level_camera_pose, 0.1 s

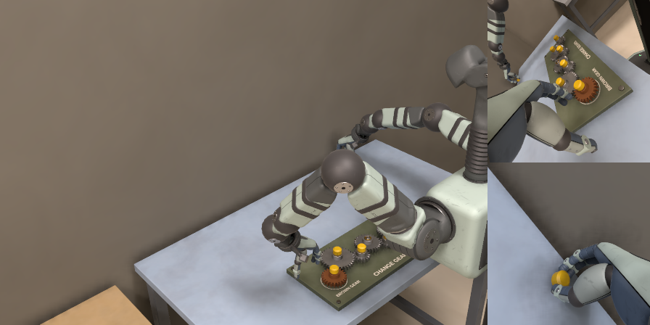R 304 1190 1944, 0 100 -1, -66 1 75, 18, tips 13 23 104, 20 54 105, 5 54 104, -8 34 54. L 99 1090 1241, 1 100 -4, -68 -2 -73, 67, tips 12 1 105, 20 -79 106, 5 -79 105, -8 -34 55. Base. Camera 1209, -3 52 85, 100 6 0
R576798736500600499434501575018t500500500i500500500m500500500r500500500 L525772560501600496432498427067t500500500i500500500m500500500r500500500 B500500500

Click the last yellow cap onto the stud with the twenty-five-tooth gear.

R576794733500600499432501573003t501514496i499493498m500493498r500500498 L515770554501600498445499417081t500509499i500492500m500490500
